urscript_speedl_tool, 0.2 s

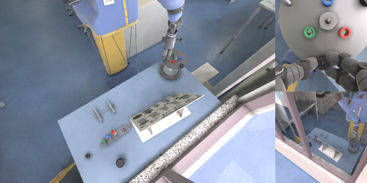R 209 730 647, 0 100 1, -13 1 -99, 14, tips 0 -18 175, 15 19 177, -15 18 177. Base. Camera 922, 0 90 43, 100 0 0

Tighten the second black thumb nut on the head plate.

speedl(in_tool([0.005, 0.001, -0.003, -0.02, -0.02, 1.87]), a=5)
rq_move(255)
set_thumb([0.000, 0.000, 0.000])
set_index([0.000, 0.000, 0.000])
set_middle([0.000, 0.000, 0.000])
set_base([0.000, 0.000, 0.00])
